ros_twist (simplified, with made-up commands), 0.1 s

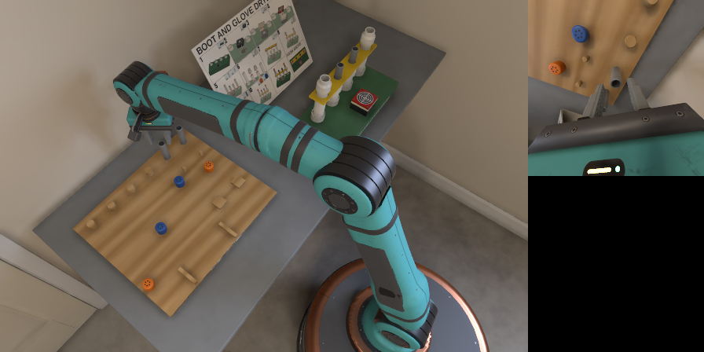R 835 291 106, 0 0 -100, 60 80 0, 39. Base. Camera 156 432 989, 40 -30 -87, -60 -80 0

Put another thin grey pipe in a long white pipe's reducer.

twist: {linear: {x: 0.000, y: -0.002, z: -0.093}, angular: {x: 0.00, y: 0.00, z: 0.00}}
gripper: {position: 0.039}
cmd_vel: {linear: {x: 0.000, y: 0.000}, angular: {z: 0.00}}
